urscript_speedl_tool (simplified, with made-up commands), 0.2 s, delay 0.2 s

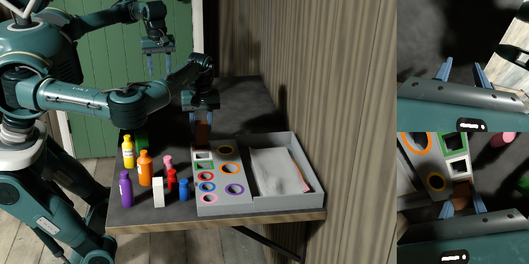R -12 687 1216, -1 100 1, -100 -1 -8, 38. L -151 603 1474, 0 100 0, -99 0 -15, 49. Base. Camera 1608, -2 50 87, 100 3 0

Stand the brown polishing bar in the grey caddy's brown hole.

right: speedl(in_tool([-0.001, -0.001, 0.013, 0.00, 0.00, 0.00]), a=5)
right: rq_move(178)
left: speedl(in_tool([0.000, 0.000, 0.000, 0.00, 0.00, 0.00]), a=5)
left: rq_move(142)
set_base([0.000, 0.000, 0.00])
